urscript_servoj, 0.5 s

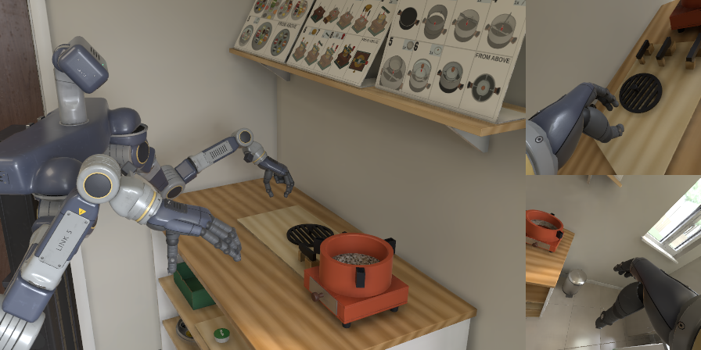R joints 87 78 -36 108 93 -94 6, 398 -372 427, 22 10 -97, 95 19 24, 96, tips 15 -12 123, 21 106 124, 4 106 125, -13 107 122, -28 104 102. L joints 75 54 -40 64 57 -74 -36, 492 590 150, 7 0 -100, -100 -1 -7, 36, tips 15 -21 124, 24 -72 126, 6 -72 125, -10 -41 66, -21 -39 59. Torso joints 673. Base. Camera 573 -1261 929, -7 93 -36, 100 7 -1
servoj([1.5201, 1.3609, -0.6203, 1.8818, 1.6151, -1.6463, 0.0971]) # right
rq_move(0) # right
set_thumb([0.015, -0.012, 0.123]) # right
set_index([0.021, 0.106, 0.124]) # right
set_middle([0.004, 0.106, 0.125]) # right
set_ring([-0.013, 0.107, 0.122]) # right
set_little([-0.028, 0.104, 0.102]) # right
servoj([1.3011, 0.9469, -0.7020, 1.1159, 0.9955, -1.2881, -0.6295]) # left
rq_move(160) # left
set_thumb([0.015, -0.021, 0.124]) # left
set_index([0.024, -0.072, 0.126]) # left
set_middle([0.006, -0.072, 0.125]) # left
set_ring([-0.010, -0.041, 0.066]) # left
set_little([-0.021, -0.039, 0.059]) # left
set_torso([0.673])
set_base([0.000, 0.000, 0.0000])

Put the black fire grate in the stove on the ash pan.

servoj([1.5348, 1.3589, -0.6057, 1.8933, 1.6299, -1.6551, 0.0983]) # right
servoj([1.3171, 0.9384, -0.6999, 1.1363, 0.9974, -1.2971, -0.6323]) # left
set_index([0.023, -0.072, 0.126]) # left
set_little([-0.021, -0.039, 0.060]) # left
set_base([0.055, 0.009, -0.1137])
